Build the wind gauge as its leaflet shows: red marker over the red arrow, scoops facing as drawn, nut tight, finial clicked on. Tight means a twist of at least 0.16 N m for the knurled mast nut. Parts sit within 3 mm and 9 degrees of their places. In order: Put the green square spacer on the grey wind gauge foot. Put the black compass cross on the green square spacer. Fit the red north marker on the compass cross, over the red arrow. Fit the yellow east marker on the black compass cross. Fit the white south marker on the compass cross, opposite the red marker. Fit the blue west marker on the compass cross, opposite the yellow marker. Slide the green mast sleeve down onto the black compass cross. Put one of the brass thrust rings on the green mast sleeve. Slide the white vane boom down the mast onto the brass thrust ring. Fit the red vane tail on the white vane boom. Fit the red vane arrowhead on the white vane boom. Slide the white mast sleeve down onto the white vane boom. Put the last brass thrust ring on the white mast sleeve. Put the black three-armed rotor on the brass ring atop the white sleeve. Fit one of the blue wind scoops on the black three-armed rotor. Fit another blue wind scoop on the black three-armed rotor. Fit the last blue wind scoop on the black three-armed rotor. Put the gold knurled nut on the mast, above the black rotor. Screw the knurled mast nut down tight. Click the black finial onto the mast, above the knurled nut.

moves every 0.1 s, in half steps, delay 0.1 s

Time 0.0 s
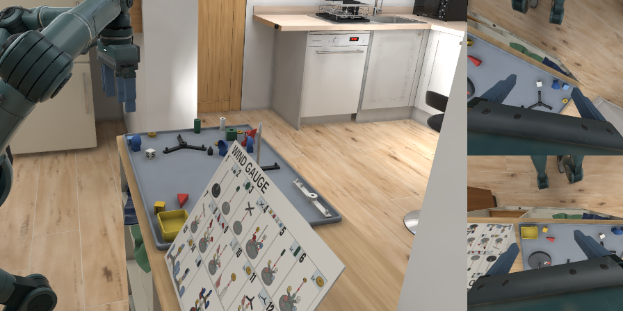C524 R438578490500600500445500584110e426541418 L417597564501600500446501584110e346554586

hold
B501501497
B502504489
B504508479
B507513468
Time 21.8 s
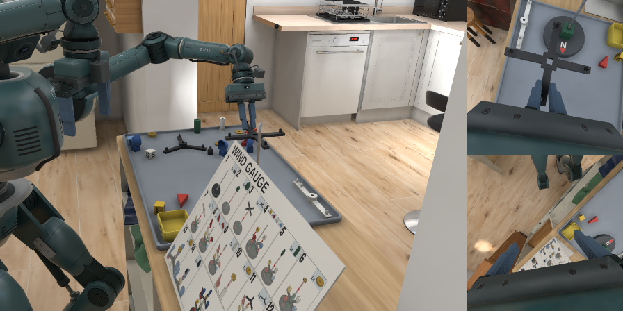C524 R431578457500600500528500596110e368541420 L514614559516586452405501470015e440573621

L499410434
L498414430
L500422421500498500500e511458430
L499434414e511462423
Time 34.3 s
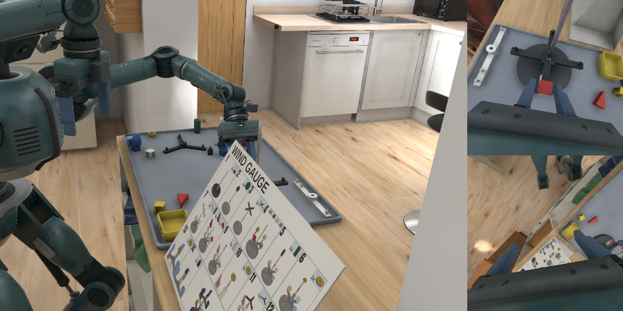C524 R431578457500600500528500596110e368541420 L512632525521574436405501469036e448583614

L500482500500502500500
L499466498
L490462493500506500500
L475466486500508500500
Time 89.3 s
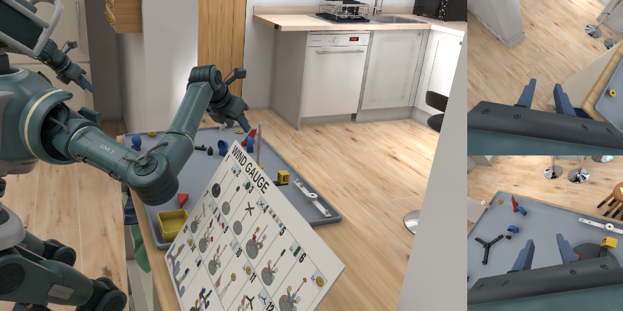C524 R507609545540574554580501440044e462604452 L371620654543573553578500437036e274578638

B499495512
hold
hold
hold
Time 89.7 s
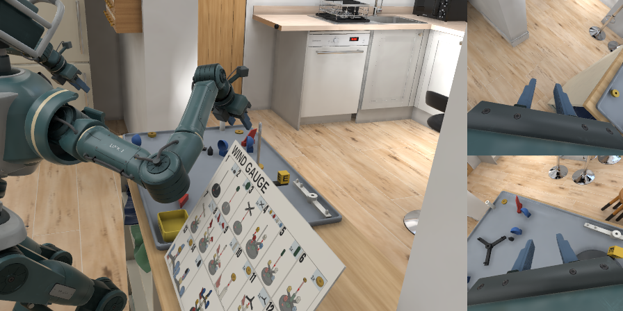C524 R507609549539574555582500442044e467604455 L368620653541573554580500440036e271578632

hold
R523502498498496501493
R549502496498492501500
R576506492495486504500
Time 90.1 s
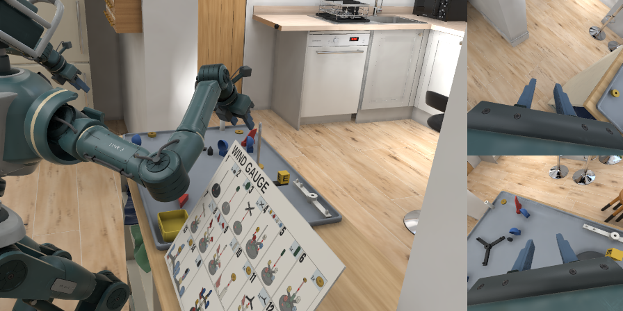C524 R510609549537574556583500444044e467603455 L368620653541573554580500440036e271578632

R595510485492482503500
R600516477492476503500
R598524468491472504500
R593534457488470504500
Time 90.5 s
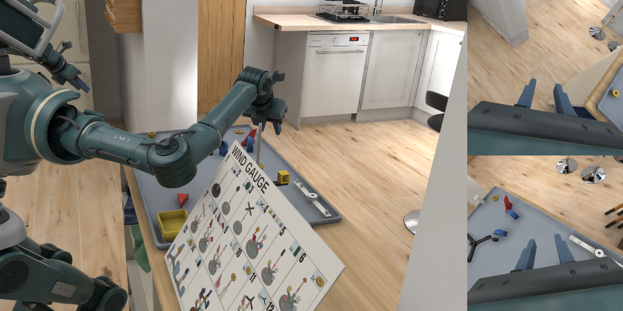C524 R530612545526578557591501458037e470598460 L368620653541573554580500440036e271578632

R584542449490470503500
R571550438490470503500
R563556430488472501500
R553558430490478500500e520484547
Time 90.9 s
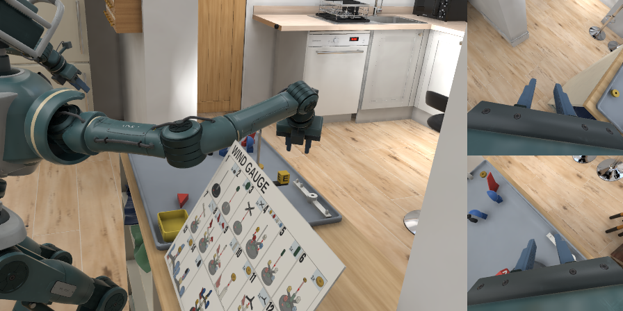C524 R548622533510583554598501480037e475591469 L368620653541573554580500440036e271578632

R541554433493482500500
R528540447494488499500
R515526467496494498500
R508512484
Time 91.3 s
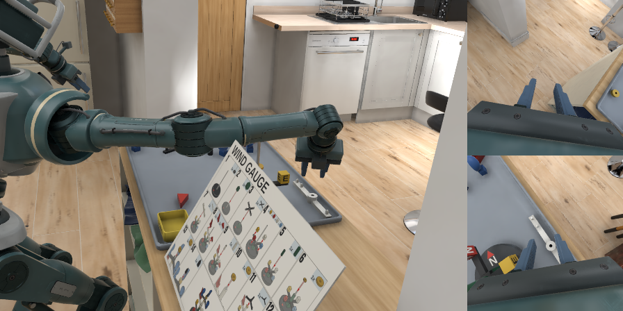C524 R556632521504586551600500491037e479590479 L368620653541573554580500440036e271578632

hold
hold
hold
hold
R500520500
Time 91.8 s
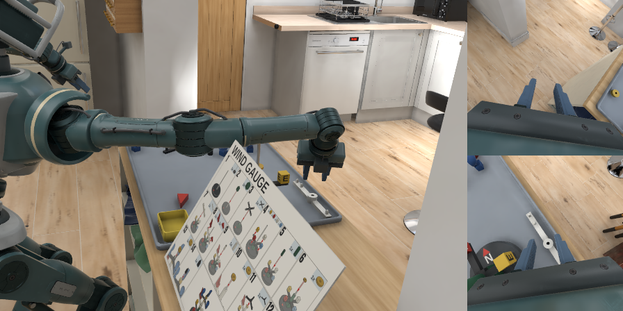C524 R556633519504586551600500492037e480590480 L368620653541573554580500440036e271578632

R500540500
R500548500
R500548500
R500540500
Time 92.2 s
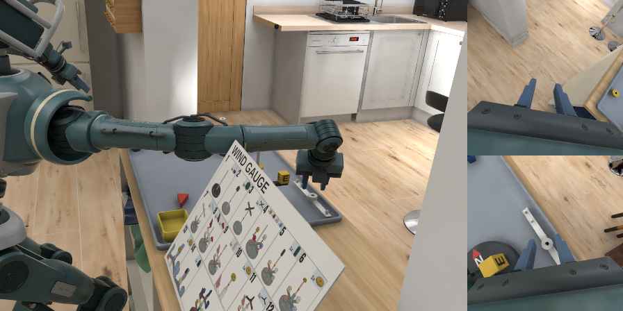C524 R556641519504586551600500492037e480593479 L368620653541573554580500440036e271578632

R500532500500500500463
R500516500
hold
R500500500
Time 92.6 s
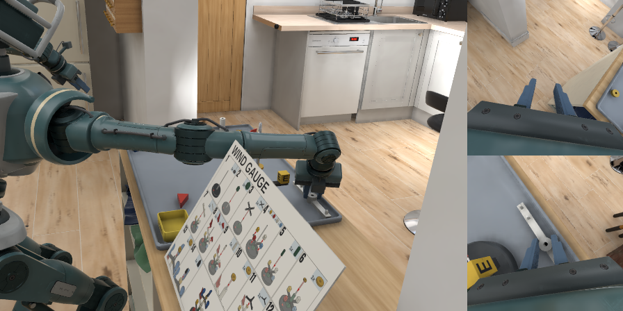C524 R556647519504586551600500492024e480595479 L368620653541573554580500440036e271578632

hold
hold
R500496500
R500482500
R500468500500504500500
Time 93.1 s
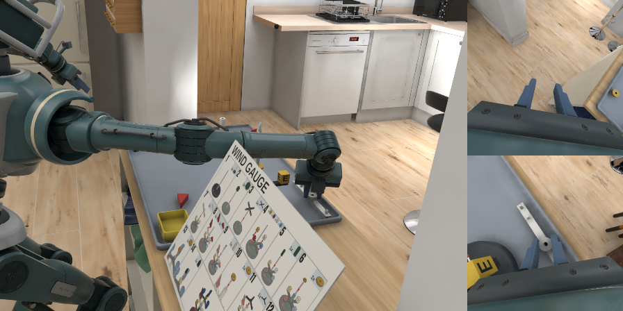C524 R556646519504586551600500492023e480595479 L368620653541573554580500440036e271578632

R500466500500510500500
R498466501500516500500
R488450511501528502500
R477432519501536502500
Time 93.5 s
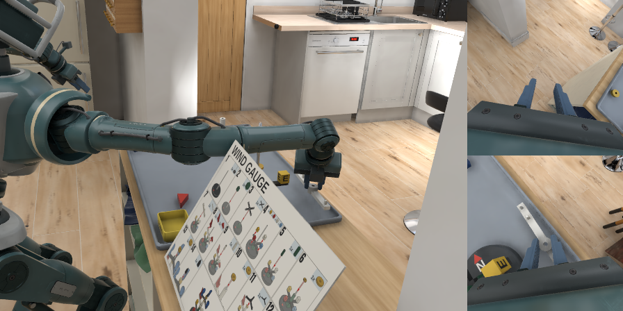C524 R556638520509586550598500482023e478593476 L368620653541573554580500440036e271578632

R468426521500536500500
R468430521500536500500
R468432524500540500500
R468430524500546500500
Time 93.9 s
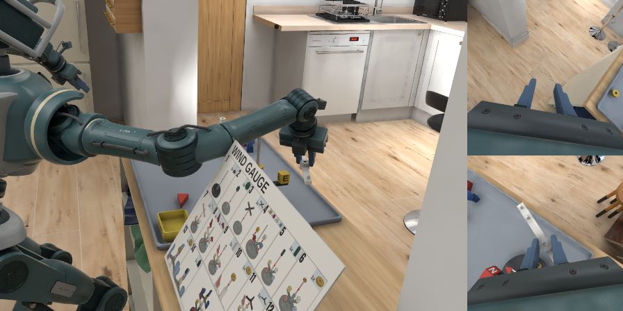C524 R549622524523586545589500455023e473594465 L368620653541573554580500440036e271578632

R466430522501550502500
R465430520501550502500
R465430520501550502500
R464428521500550500500
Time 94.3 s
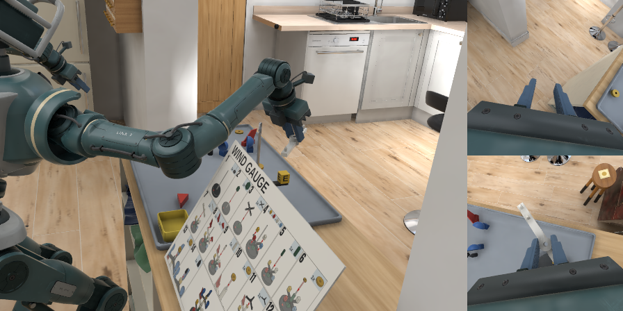C524 R543609528536586536571500429023e472594463 L368620653541573554580500440036e271578632

R462424523500550500500e509456526
R460420524498550501500e507442534
R462422523500544500500e507438540
R464432521501536502500
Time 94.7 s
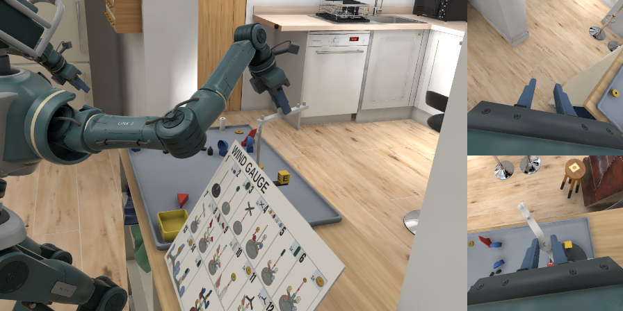C524 R533590534548586518536500407023e474585468 L368620653541573554580500440036e271577632

R472446516501526502500
R483466510500516500500
R492484503
R498496501
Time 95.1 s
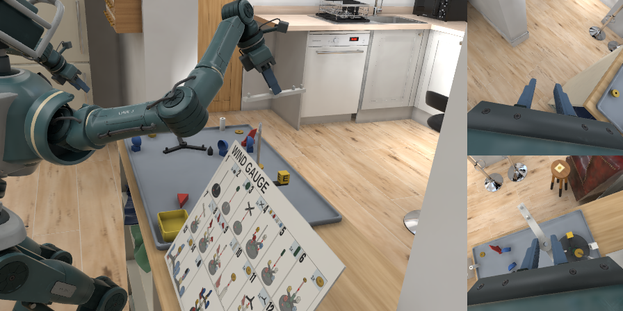C524 R528580537550586510519501402023e474576475 L368620653541573554580500440036e271578632

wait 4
R498500501
hold
hold
hold
B501502495
